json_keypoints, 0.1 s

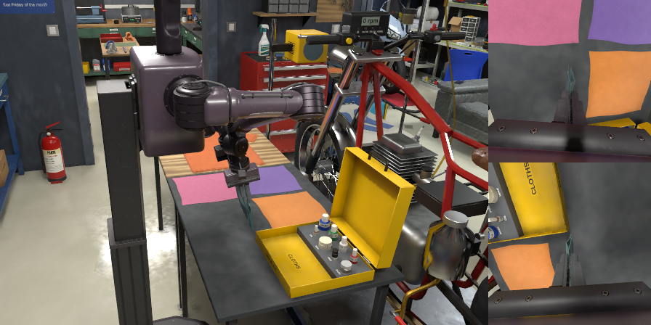R 293 -30 162, 21 -2 -98, -97 11 -21, 3. L 313 174 163, 20 -2 -98, 97 -10 20, 2. Base. Camera -140 -1239 897, 30 86 -42, 95 -32 2
{"right": {"points": [268.2, -27.8, 279.4, 304.1, -31.5, 164.4, 281.9, -29.1, 159.7]}, "left": {"points": [289.4, 176.7, 281.1, 324.3, 172.6, 165.8, 302.4, 175.0, 161.2]}, "base": [0.0, 0.0, 0.000]}

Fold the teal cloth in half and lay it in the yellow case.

{"right": {"points": [265.1, -26.0, 280.3, 302.5, -30.1, 165.7, 277.7, -27.4, 160.3]}, "left": {"points": [286.1, 178.6, 281.5, 320.1, 174.5, 166.1, 300.6, 176.6, 162.0]}, "base": [-0.6, 0.2, 0.001]}
